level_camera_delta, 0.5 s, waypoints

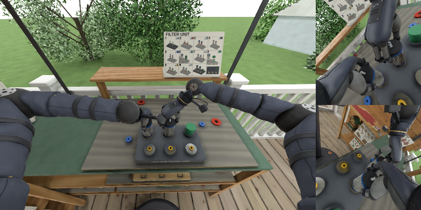R 59 433 333, 0 100 0, -96 0 -29, 46, tips 15 17 124, 24 78 125, 6 78 125, -10 40 62, -21 40 56. L -57 434 330, 0 100 0, -22 0 -98, 46, tips 15 -17 124, 24 -78 125, 5 -78 125, -9 -40 62, -21 -40 56. Base. Head 3 42. Camera 1408, 0 67 74, 100 0 0

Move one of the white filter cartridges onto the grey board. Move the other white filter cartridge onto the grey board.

R500490500500500500485t504541485i498478495m499476492r500501495l500501496 L500490500500500500485t503459485i498523495m501523493r500499495l500499497 B500500500
